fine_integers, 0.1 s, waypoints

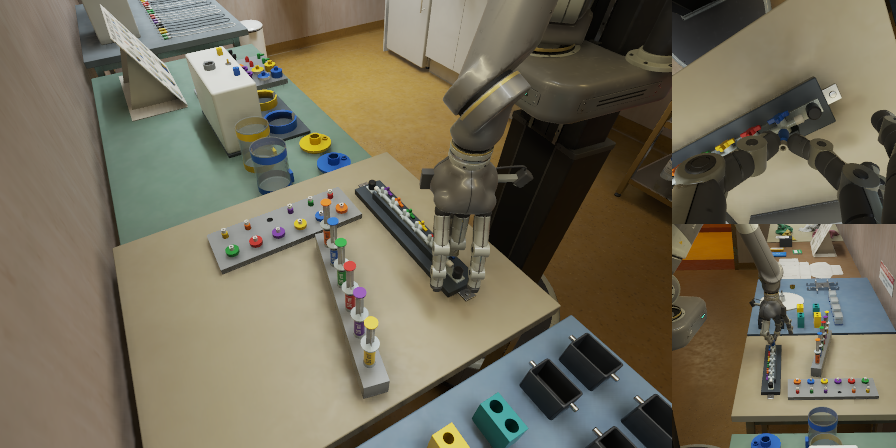R 391 249 84, -1 -2 -100, 40 92 -2, 6, tips 0 -16 175, 30 95 176, 0 13 177, -30 95 176. Base. Camera 727 634 599, -22 -68 -70, -94 34 -4
39100,24903,8434,-6460,-30710,347,583,0,-1568,17462,3034,9489,17605,0,1345,17718,-3034,9512,17607,0,0,0

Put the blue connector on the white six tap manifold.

39039,24849,8386,-16470,-26719,287,0,0,-632,17167,3034,9498,17597,0,-97,17174,-3034,9574,17607,-20,0,-1
